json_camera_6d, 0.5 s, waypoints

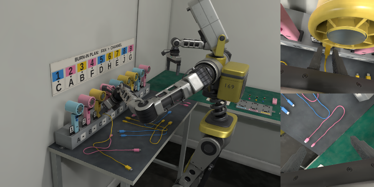R 233 -161 1923, -6 92 38, -46 -36 81, 110. L -210 102 1505, -60 57 55, 46 -32 83, 24. Base. Camera 808, 6 -92 -39
{"right": {"position": [0.233, -0.161, 1.923], "rotation": [-0.885, 0.131, -0.446, -0.462, -0.365, 0.809], "gripper": 0.110}, "left": {"position": [-0.210, 0.102, 1.505], "rotation": [-0.654, -0.754, 0.068, 0.456, -0.321, 0.830], "gripper": 0.024}, "base": [0.000, 0.000, 0.000]}

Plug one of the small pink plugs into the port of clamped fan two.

{"right": {"position": [0.233, -0.161, 1.923], "rotation": [-0.885, 0.131, -0.446, -0.462, -0.365, 0.809], "gripper": 0.110}, "left": {"position": [-0.188, 0.085, 1.479], "rotation": [-0.609, -0.775, 0.167, 0.574, -0.286, 0.767], "gripper": 0.042}, "base": [0.000, 0.000, 0.000]}
